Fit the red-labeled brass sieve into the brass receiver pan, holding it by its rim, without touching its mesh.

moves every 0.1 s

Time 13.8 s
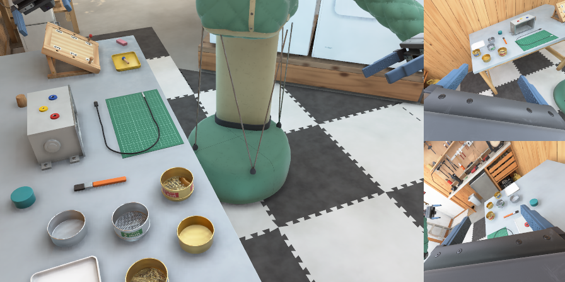C540 R403584470540532414412538473110e336595633 L579591416412544483504543590110e685635516

R500500503 L501500501
L497502501500499500500
L490505501501498499500
L479509501503496498500
L469512501505493497500
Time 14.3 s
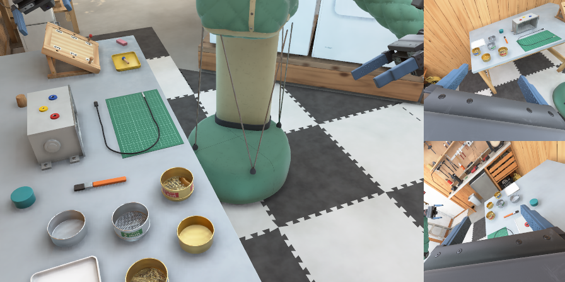C540 R403584471540532414412538473110e336595633 L574593416413546481502541591110e683636515

L461516501506491497500
L456517502507491496500
L454518502507491496500
L456517501507490496500
R500501503 L456518501507490496500
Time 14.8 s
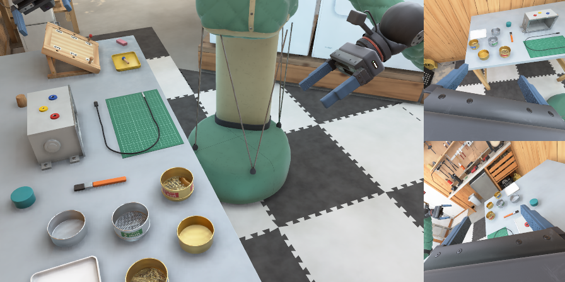C540 R402584470540532414412538473110e336595633 L547603417422556473486527595110e674637505

L455518502506491496500
L455518502507490496500
L455518501507490496500
L456518501507490496500
L456518502507491496500
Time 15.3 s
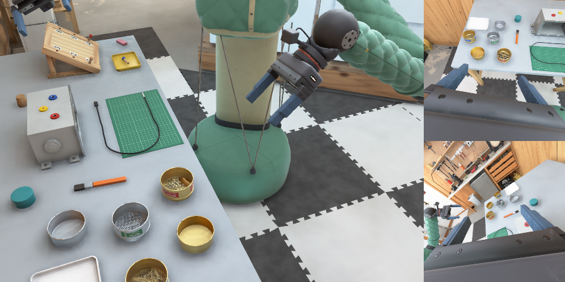C540 R402584471540532414412538473110e336595633 L521613417433566468470516594110e655641492

L462515502506492496500e447519480
L468513502505493497500e432540490
L474512501504494498500e425547499
L475513501504494497500e424542503
L473516501504493497500e422536506
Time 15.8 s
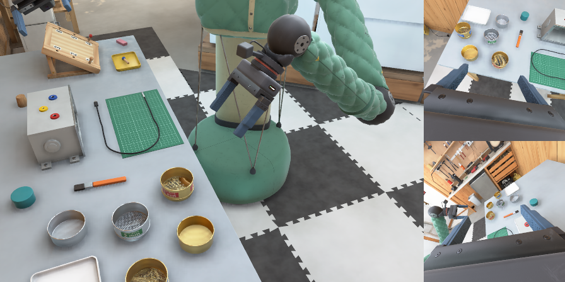C540 R402584471540532414412538473110e336595633 L504620418441573466460509591110e621660490

L469520500505493497500e420532509
L467525498506492496500e420527512
L467530496506491495500e425520514
L470535495506490496500e434517517
L476538493506491496500e445513517
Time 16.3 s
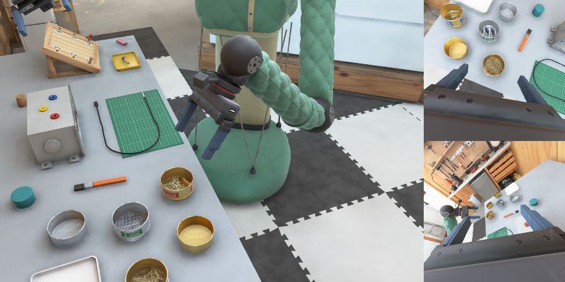C540 R402584471540532414412538473110e336595633 L486636416451581467446502584110e582676499

L485532493505493497500e456509514
L492523494503495498500e464506512
L498514497501497498500e475502508
L501506499
hold
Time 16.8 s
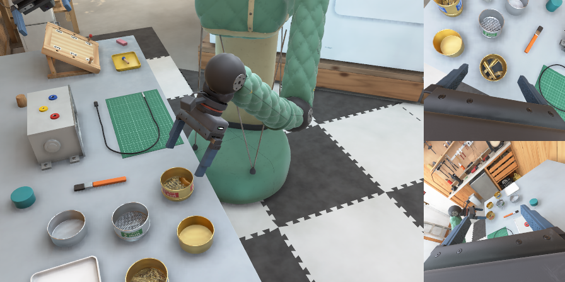C540 R402584471540532414412538473110e336595633 L482644414456584467441501580110e567681507

hold
hold
L501500501
hold
L502500502
hold
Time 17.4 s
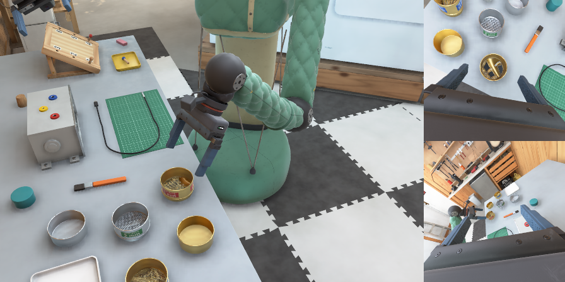C540 R402584471540532414412538473110e336595633 L482644414457584467441501580110e568681507

hold
L501501500
L499506499e490498499
L497511497e483500505
L493519495501500501500e472503512
L491525493e466504517
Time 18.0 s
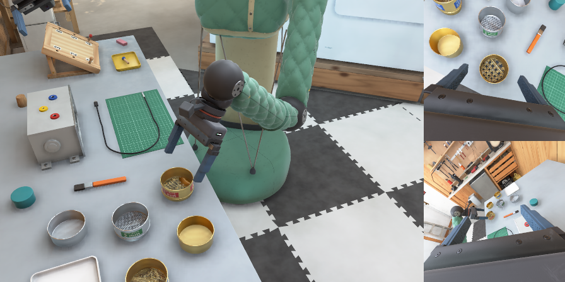C540 R402584471540532414412538473110e336595633 L481649412456584468441500581110e562683511

L491525494e475503513
L494519495500499500485
L497514497
L498509498
R501500502 L499505499
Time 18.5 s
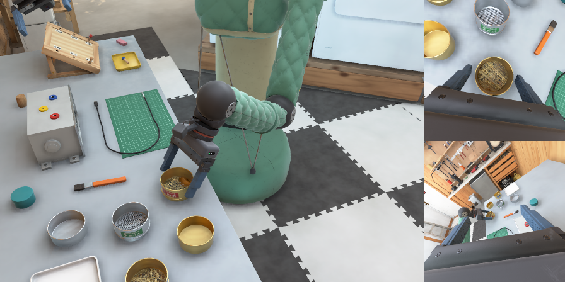C540 R402584471540532414412538473110e336595633 L477659410456584468440499580095e556685517

hold
hold
L501500501499500500460
L501500501499500500460
L501500501500500500460
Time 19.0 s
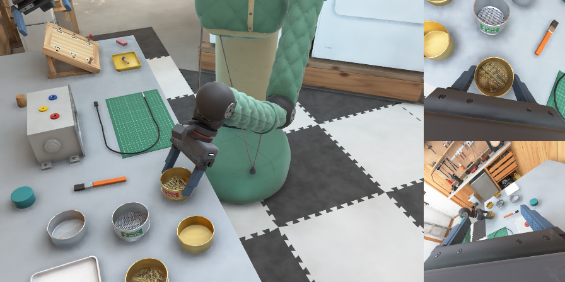C540 R402584471540532414412538473110e336595633 L477659410456584468440500580077e556685517

L501500500500500500490
L501500500500500500490
L501500501500500500490
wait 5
L501494500
L501486500
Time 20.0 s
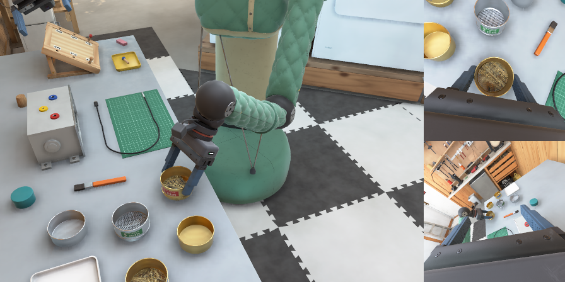C540 R402584471540532414412538473110e336595633 L477657410456584468440500580077e556685516

L501475500
L503467497501499499500e491480477
L507465486502497498500e492473469
L511471474503497498500e493469465
L514483464503497498500e497470466
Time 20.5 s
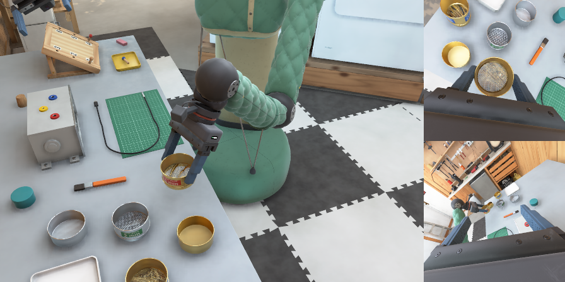C540 R402584471540532414412538473110e336595633 L480641401460586469437498578077e553675505

L517494459502496497500e501471469
L518499455502496497500e503471470
L516501457501497498500e503471472
L515508463501497498500e503476477
L513513470501497498500
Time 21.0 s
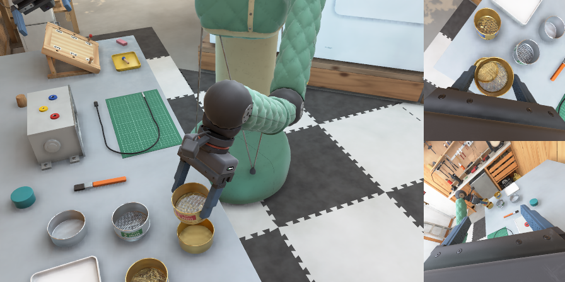C540 R402584471540532414412538473110e336595633 L488643378466589471432498574077e555662491

L508516482
L503514494500499500500
L502509500
hold
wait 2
L500501501
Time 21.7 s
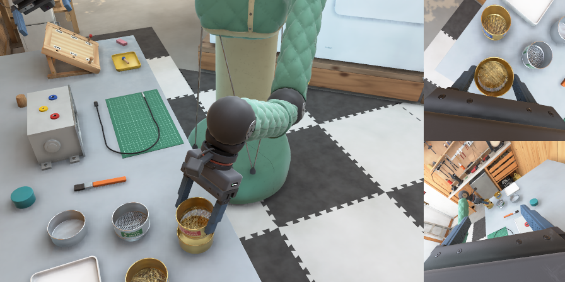C540 R402584471540532414412538473110e336595633 L489648375467590471431499573077e556662490

L499503501499500499500
L499505500
L500506500
L501506500
L501505500
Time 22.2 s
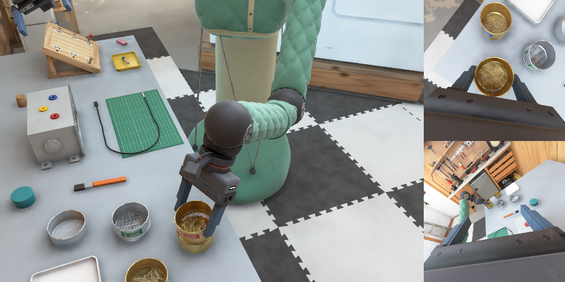C540 R402584471540532414412538473110e336595633 L489650374468590470431500573077e556662491

L500504500
L498503499
L499502499499500501500
L500502500498500502500
L501503501497500504500
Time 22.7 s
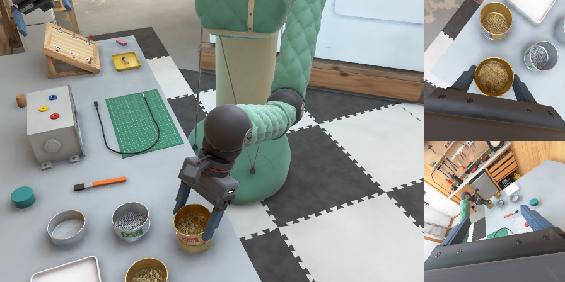C540 R402584471540532414412538473110e336595633 L488652374467589469431500573077e556663492

L502503501496500505500e496505507
L502504502495500505500e491506509
L502503502496500504500e489505509
L502504501497499502500
L501504501
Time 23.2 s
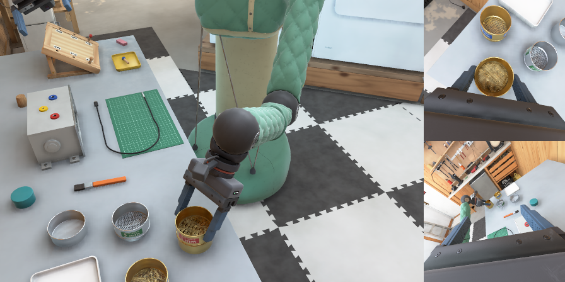C540 R402584471540532414412538473110e336595633 L488654374460584463431499573077e553669498

hold
hold
L501500501
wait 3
L501500500500500500533
hold
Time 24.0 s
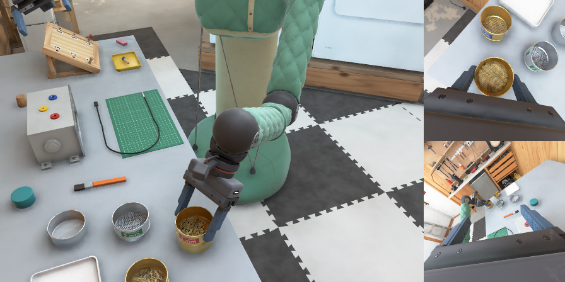C540 R402584471540532414412538473110e336595633 L489654374461584462431500572077e553669498

hold
L501500501
L502498502
L503495503
L505487505
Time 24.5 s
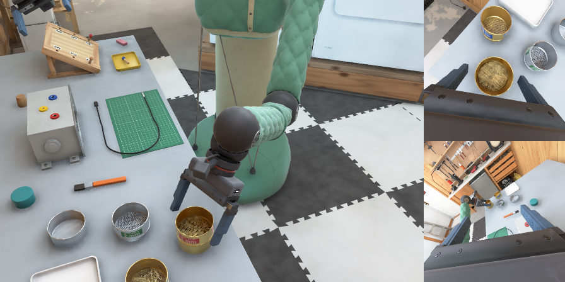C540 R402584471540532414412538473110e336595633 L489653375461584462431500572110e553669498

L509475508
L512464511
L515458514e501487487
L515458514e502486486
L514462512e500485486
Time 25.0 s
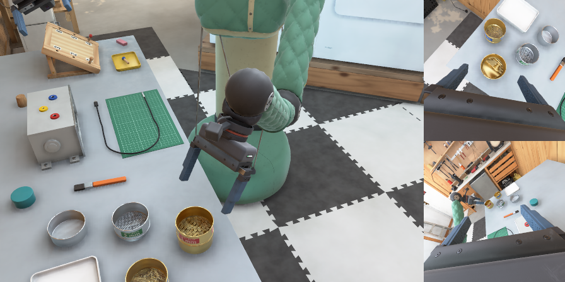C540 R402584471540532414412538473110e336595633 L495634381461584462431500572110e554666495

L512466511e499485487
L509476508
L506487505
hold
hold
